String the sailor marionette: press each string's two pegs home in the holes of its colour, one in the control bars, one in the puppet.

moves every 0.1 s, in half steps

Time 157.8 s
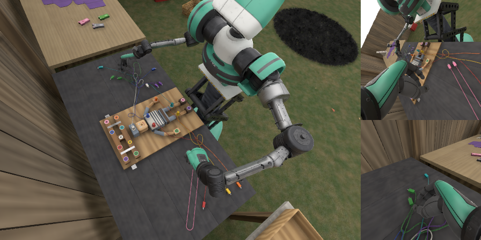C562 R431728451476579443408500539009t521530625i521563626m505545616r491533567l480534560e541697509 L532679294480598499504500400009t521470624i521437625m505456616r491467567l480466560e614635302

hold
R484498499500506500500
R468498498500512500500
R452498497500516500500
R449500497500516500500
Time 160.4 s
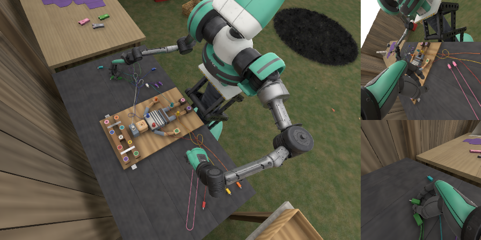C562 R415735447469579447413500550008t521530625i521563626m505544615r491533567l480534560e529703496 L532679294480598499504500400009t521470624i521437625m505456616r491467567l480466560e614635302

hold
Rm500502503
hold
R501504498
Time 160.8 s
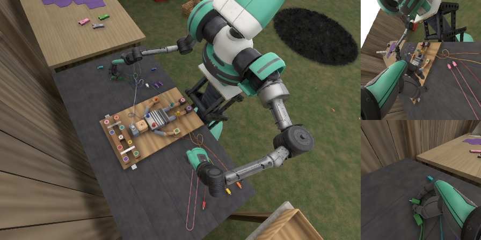C562 R415735447469579447413500550008t521530625i521563626m505543615r491533567l480534560e529703496 L532679294480598499504500400009t521470624i521437625m505456616r491467567l480466560e614635302

Rt500505500i500496500m500504503
hold
Ri500496500m500505504
Rt500503499i500496499m500506504
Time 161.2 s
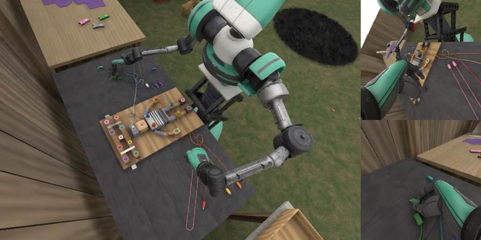C562 R415735446469579447413500550003t522534625i521560626m505544616r491533567l480534560e529703496 L532679294480598499504500400009t521470624i521437625m505456616r491467567l480466560e614635302

Rt500504499i500495499m499506504
Rt499505498i501495499m499507504
Rt500506498i501495499
Rt502507498i500494499m499505504
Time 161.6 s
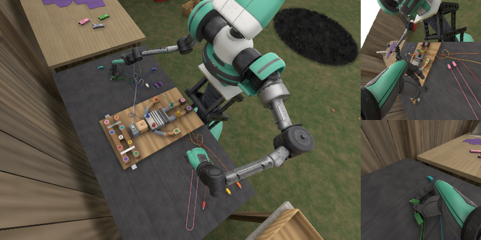C562 R416735446469579447413500550002t521535625i522559626m505545616r491533567l480534560e529703496 L532679294480598499504500400009t521470624i521437625m505456616r491467567l480466560e614635302

Rt502508498i499493498
Ri498492497m500503503
hold
hold
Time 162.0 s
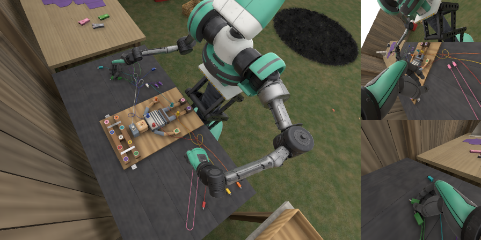C562 R415735446469579447413500550002t522535625i521559626m505545616r491533567l480534560e529703496 L532679294480598499504500400009t521470624i521437625m505456616r491467567l480466560e614635302

R500502500
R501482498501496498500
R503456495504490498500
R510424488511472495500t498501500i501497499m500498498
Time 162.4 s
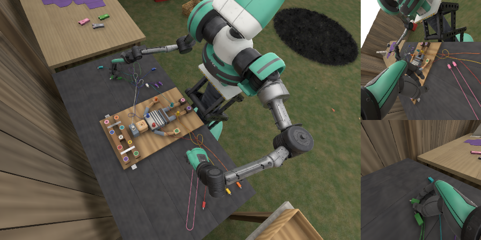C562 R416732446471580447412500548003t522535625i521559626m505547618r491533567l480534560e528702498 L532679294480598499504500400009t521470624i521437625m505456616r491467567l480466560e614635302

R520408477519454493500t497502500i501495498
R532400466526440493500t498503500i501494498e433428573
R540402457528432494500t501505499i499493498
R550410446531428497500t502508498
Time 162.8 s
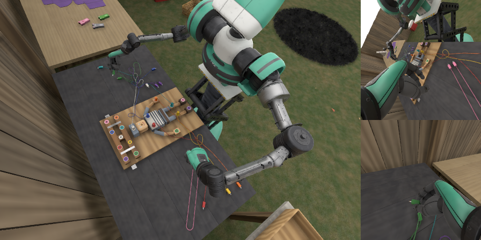C562 R421716441490587452402499519003t520533626i522558625m505545616r491533567l480534560e516690510 L532679294480598499504500400009t521470624i521437625m505456616r491467567l480466560e614635302

R558424438531428501500t502509497i498493498
R569444428531428504500
R579464423529428507500
R584482419528428511500
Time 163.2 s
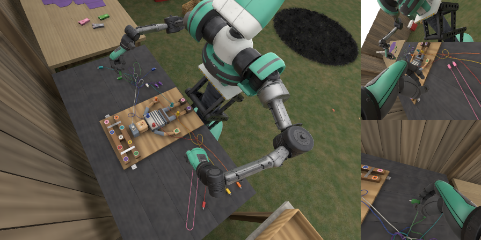C562 R435702427509596474406500465002t521535625i521558626m505545616r491533567l480534560e505679513 L532679294480598499504500400009t521470624i521437625m505456616r491467567l480466560e614635302

R586492417526430515500
R587496416524430518500
R587498419522430522500
R589498420519430522500
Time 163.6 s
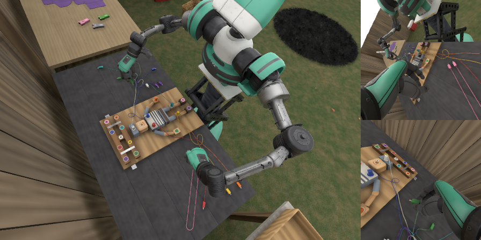C562 R452701412504600496433500426002t521535625i520558626m505545616r491533567l480534560e497677508 L532679294480598499504500400009t521470624i521437625m505456616r491467567l480466560e614635302

R589498420515430524500
R589498420513430528500
R589500422510430528500
R591500424505430529500
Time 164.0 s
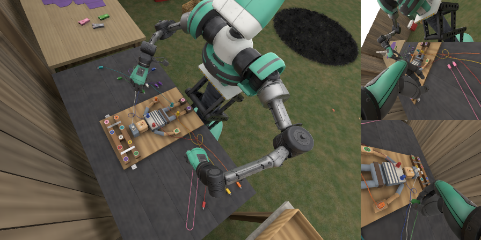C562 R467701398488599504469500405002t521535625i520558626m505545616r491533567l480534560e492680497 L532679294480598499504500400009t521470624i521437625m505456616r491467567l480466560e614635302

R590500425502430530500
R589500427497432529500
R588504429495432530500
R587512430490432529500
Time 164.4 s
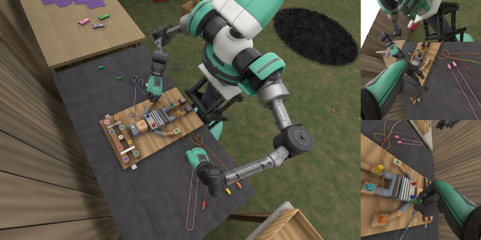C562 R486702381466594492523500403002t521535625i520558626m505545616r491533567l480534560e490683486 L532679294480598499504500400009t521470624i521437625m505456616r491467567l480466560e614635302

R584520431489430528500
R582528434485430526500
R579536435482430524500
R575544437477432521500
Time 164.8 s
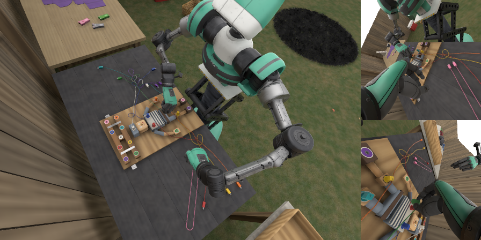C562 R502707367459585466566501424002t521535625i520558626m505545616r491533567l480534560e491686479 L532679294480598499504500400009t521470624i521437625m505456616r491467567l480466560e614635302

R571548439476432518500
R562544445477440513500
R551538452482452510500
R539528463487468506500
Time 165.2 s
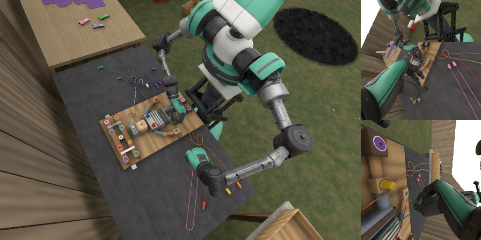C562 R516715354471574439590501457002t521535625i520558626m505545616r491533567l480534560e491688473 L532679294480598499504500400009t521470624i521437625m505456616r491467567l480466560e614635302

R529522474492480502500
R516518487496490499500
R506514494
R500508500
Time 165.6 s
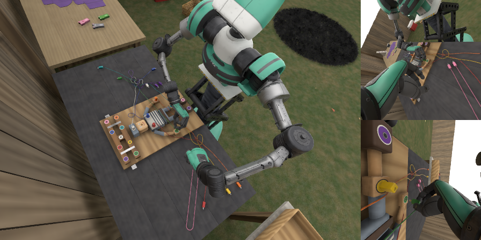C562 R520718350476571434594500466002t521535625i520558626m505545616r491533567l480534560e492689469 L532679294480598499504500400009t521470624i521437625m505456616r491467567l480466560e614635302

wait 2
R500500500
hold
R500502500
R499506504
